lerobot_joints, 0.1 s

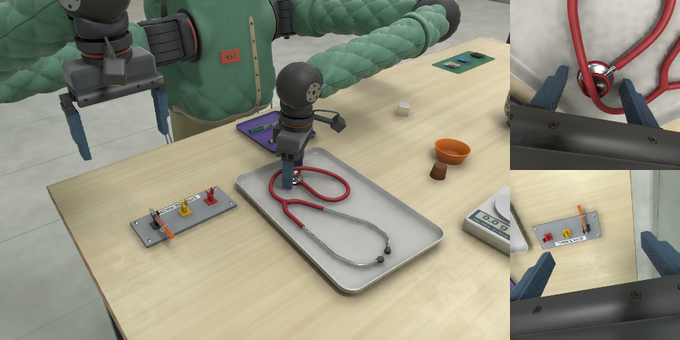R joints 107 74 -78 101 -80 116 -150, 661 -564 237, 0 0 -100, 0 -100 0, 110. L joints 101 8 -94 98 -80 86 -59, 658 -219 21, 0 0 -100, 53 -85 0, 66. Torso joints 479. Camera 1196 -718 545, -66 48 -58, 59 80 0
{"right_j1.pos": 106.7, "right_j2.pos": 73.7, "right_j3.pos": -78.5, "right_j4.pos": 101.1, "right_j5.pos": -79.7, "right_j6.pos": 115.7, "right_j7.pos": -149.9, "right_grip.pos": 100, "left_j1.pos": 100.6, "left_j2.pos": 8.2, "left_j3.pos": -94.3, "left_j4.pos": 97.8, "left_j5.pos": -80.2, "left_j6.pos": 85.6, "left_j7.pos": -59.3, "left_grip.pos": 60, "t1.pos": 478.9}

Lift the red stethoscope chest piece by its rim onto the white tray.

{"right_j1.pos": 106.7, "right_j2.pos": 73.7, "right_j3.pos": -78.5, "right_j4.pos": 101.1, "right_j5.pos": -79.7, "right_j6.pos": 115.7, "right_j7.pos": -149.9, "right_grip.pos": 100, "left_j1.pos": 100.4, "left_j2.pos": 8.2, "left_j3.pos": -94.5, "left_j4.pos": 97.8, "left_j5.pos": -80.5, "left_j6.pos": 85.4, "left_j7.pos": -59.3, "left_grip.pos": 60, "t1.pos": 478.9}
